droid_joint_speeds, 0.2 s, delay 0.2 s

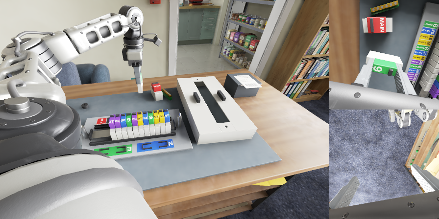R joints 10 121 17 112 -51 101 -152, 298 -358 300, 0 0 -100, 0 100 0, 110. L joints 72 86 -61 87 -92 102 -36, 372 539 130, 0 0 -100, -58 -81 -1, 42. Torso joints 379. Base. Head 49 40. Camera 96 64 412, 51 58 -64, 75 -66 0

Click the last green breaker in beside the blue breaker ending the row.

[0.00, 0.00, 0.00, 0.00, 0.00, 0.00, 0.00, 0.00, 0.02, -0.01, 0.06, 0.16, 0.04, 0.08, -0.54, 0.74, 0.000, 0.000, 0.000, 0.00, 0.00, 0.00]
